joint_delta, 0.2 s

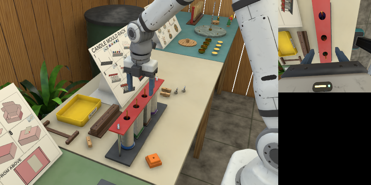R joints 18 25 108 -1 47 66, 534 -156 193, -1 -1 -100, -99 -12 1, 72. Torso joints 545. Base. Camera 150 509 686, 42 -72 -55, -86 -51 1

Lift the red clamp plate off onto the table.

R499509507507482501500 B500500500
